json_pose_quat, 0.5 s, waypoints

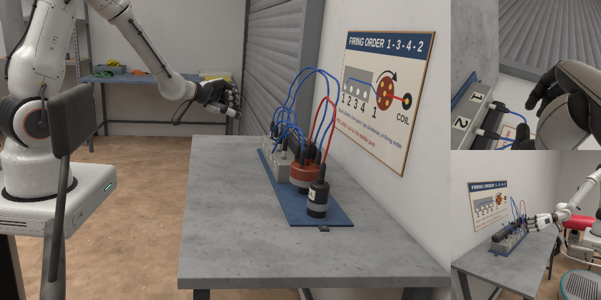R 541 486 188, 92 8 -38, -6 100 7, 14, tips 24 41 154, 25 92 157, 9 61 105, -14 57 94, -30 56 85. Base. Camera 582 -747 474, -7 94 -33, 99 9 4
{"arm": {"position": [0.541, 0.486, 0.188], "rotation": [0.553, -0.004, 0.832, 0.045], "gripper": 0.014, "thumb": [0.024, 0.041, 0.154], "index": [0.025, 0.092, 0.157], "middle": [0.009, 0.061, 0.105], "ring": [-0.014, 0.057, 0.094], "little": [-0.030, 0.056, 0.085]}, "base": [0.000, 0.000, 0.000]}

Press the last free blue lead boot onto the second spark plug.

{"arm": {"position": [0.492, 0.485, 0.203], "rotation": [0.552, -0.003, 0.833, 0.041], "thumb": [0.025, 0.041, 0.154], "index": [0.025, 0.092, 0.156], "little": [-0.030, 0.056, 0.084]}}
